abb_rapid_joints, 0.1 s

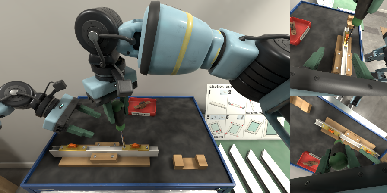R joints 116 0 -81 87 -75 100 -134, 372 74 222, -1 -1 -100, -68 73 0, 34. L joints 84 67 -74 114 -53 55 -57, 405 173 142, 1 -82 -57, -100 1 -2, 70. Torso joints 503. Base. Head 0 38. Camera 120 0 481, 79 0 -61, 0 -100 0
T_ROB_R: MoveAbsJ [115.8,0.3,-81.3,86.5,-75.0,100.2,-134.3], vmax, fine, tool0;
T_ROB_R: g_MoveTo 33.6;
T_ROB_L: MoveAbsJ [84.2,66.6,-73.8,114.2,-52.8,55.3,-57.4], vmax, fine, tool0;
T_ROB_L: g_MoveTo 69.8;
Set_torso [502.6];
Set_base [0.0,0.0,0.0];
Set_head [0.1,37.9];

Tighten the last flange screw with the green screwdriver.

T_ROB_R: MoveAbsJ [117.9,0.9,-84.2,86.9,-72.6,97.1,-106.5], vmax, fine, tool0;
T_ROB_R: g_MoveTo 1.4;
T_ROB_L: MoveAbsJ [84.3,66.6,-73.8,114.2,-52.7,55.4,-57.4], vmax, fine, tool0;
